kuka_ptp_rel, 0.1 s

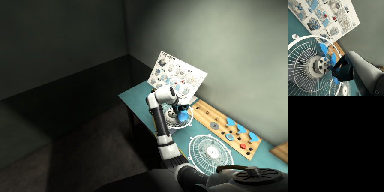R joints 17 -3 98 -45 -106 42, 415 -328 140, -26 -13 -96, 44 -90 0, 0, tips 15 40 124, 16 55 125, 7 44 67, -9 40 59, -20 38 55. Torso joints 430. Base. Head -15 46. Camera 71 -24 708, 67 -18 -72, -26 -97 0

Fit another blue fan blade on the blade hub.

PTP_REL {A1 -0.01, A2 0.11, A3 -0.25, A4 0.37, A5 0.03, A6 -0.45}
